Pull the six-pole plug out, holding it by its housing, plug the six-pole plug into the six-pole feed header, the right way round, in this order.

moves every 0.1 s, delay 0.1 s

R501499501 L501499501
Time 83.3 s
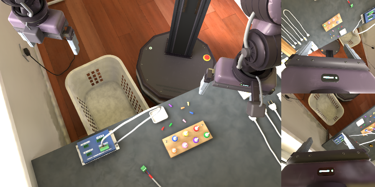C569 R444637334500600500598500480110e443555409 L553637301500600500402500520110e611554349

R501500500498502499500
R501503498496505498500 L502500501
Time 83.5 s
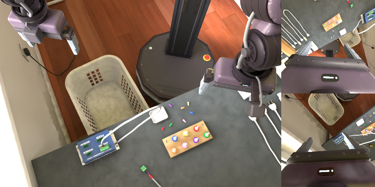C569 R444637334500600500598500480110e443555409 L553637300500600500402500520110e611554349

R501505496494508496500
R500507495491512495500
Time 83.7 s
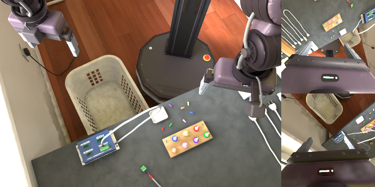C569 R444638333502600496597497475110e441556411 L553637300500600500402500520110e611554349

R500508494489514494500
R500509493489514493500
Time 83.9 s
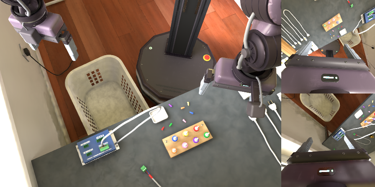C569 R444640332506599488594490466110e438560414 L553637300500600500402500520110e611554349

R500509493490513493500
R500509494491513493500
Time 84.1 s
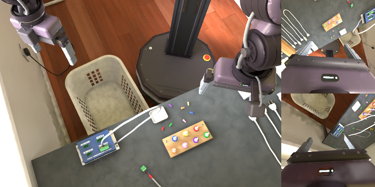C569 R443642330510597479589482457110e434565419 L553637301500600500402500520110e611554349

R500509494491514492500
R500510494491514492500
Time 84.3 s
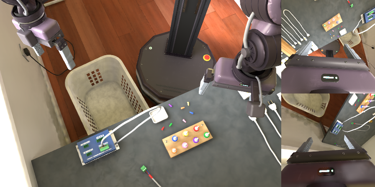C569 R443645328513595472583474450110e431569422 L553637301500600500402500520110e611554349

R500510494491514492500
R500510495491514492500
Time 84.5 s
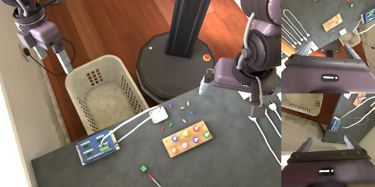C569 R443647327515592464575465443110e428575426 L553637300500600500402500520110e611554349

R500511495492514491500
R501511495492513490500
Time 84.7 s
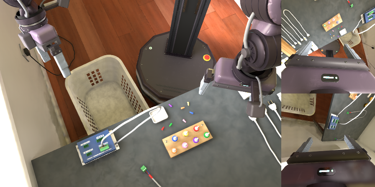C569 R442650325517587454563455437110e426584432 L553637301500600500402500520110e611554349

R500511495493513490500
R500511495493513490500
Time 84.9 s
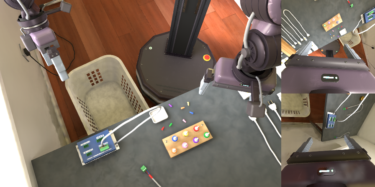C569 R442653324519583448553447434110e425589435 L553637301500600500402500520110e611554349

R501512495493513490500
R501513496494513489500
